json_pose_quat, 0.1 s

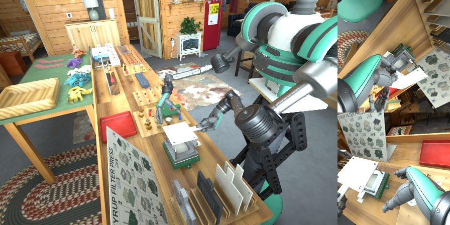R 474 -143 114, -41 61 -68, 91 33 -25, 96, tips 15 -12 123, 21 106 124, 4 106 125, -13 107 122, -28 104 102. L 347 -5 133, 98 20 -7, 8 -6 100, 0, tips 15 -41 124, 24 -53 126, 6 -53 125, -10 -43 56, -22 -42 51. Base. Camera 528 661 719, -5 -81 -58, -99 10 -5
{"right": {"position": [0.474, -0.143, 0.114], "rotation": [0.382, -0.563, -0.722, -0.124], "gripper": 0.096, "thumb": [0.015, -0.012, 0.123], "index": [0.021, 0.106, 0.124], "middle": [0.004, 0.106, 0.125], "ring": [-0.013, 0.107, 0.122], "little": [-0.028, 0.104, 0.102]}, "left": {"position": [0.347, -0.005, 0.133], "rotation": [0.414, 0.483, 0.548, 0.543], "gripper": 0.000, "thumb": [0.015, -0.041, 0.124], "index": [0.024, -0.053, 0.126], "middle": [0.006, -0.053, 0.125], "ring": [-0.010, -0.043, 0.056], "little": [-0.022, -0.042, 0.051]}, "base": [0.000, 0.000, 0.000]}

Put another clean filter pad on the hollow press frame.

{"left": {"position": [0.346, -0.005, 0.131], "rotation": [0.414, 0.481, 0.552, 0.541], "thumb": [0.023, -0.088, 0.089], "index": [0.016, -0.026, 0.111], "middle": [0.004, -0.030, 0.109]}}
